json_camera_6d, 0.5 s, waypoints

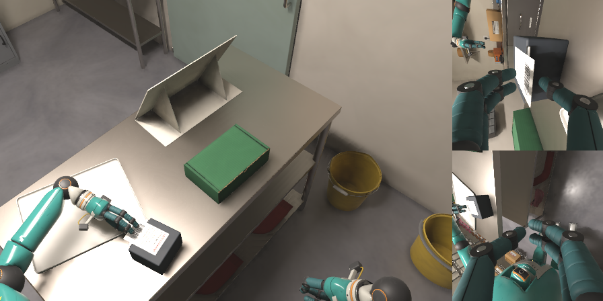R 198 342 941, -50 27 82, 71 67 21, 3, tips 0 -11 145, 12 10 146, -12 9 146. L -286 238 1179, 85 53 -2, -28 47 84, 32, tips 0 25 145, 12 -24 146, -12 -24 147. Base. Camera 1158, 0 -61 -79
{"right": {"position": [0.198, 0.342, 0.941], "rotation": [0.498, -0.686, 0.530, 0.709, 0.674, 0.206], "gripper": 0.003, "thumb": [0.000, -0.011, 0.145], "index": [0.012, 0.010, 0.146], "middle": [-0.012, 0.009, 0.146]}, "left": {"position": [-0.286, 0.238, 1.179], "rotation": [-0.456, 0.705, -0.543, -0.279, 0.466, 0.840], "gripper": 0.032, "thumb": [0.000, 0.025, 0.145], "index": [0.012, -0.024, 0.146], "middle": [-0.012, -0.024, 0.147]}, "base": [0.000, 0.000, 0.000]}

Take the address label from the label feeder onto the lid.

{"right": {"position": [0.198, 0.342, 0.941], "rotation": [0.498, -0.686, 0.531, 0.709, 0.674, 0.206], "gripper": 0.003, "thumb": [0.000, -0.012, 0.146], "index": [0.012, 0.010, 0.146], "middle": [-0.012, 0.010, 0.146]}, "left": {"position": [-0.286, 0.238, 1.179], "rotation": [-0.457, 0.705, -0.542, -0.279, 0.466, 0.840], "gripper": 0.015, "thumb": [0.000, 0.015, 0.145], "index": [0.012, -0.017, 0.146], "middle": [-0.012, -0.014, 0.147]}, "base": [0.000, 0.000, 0.000]}
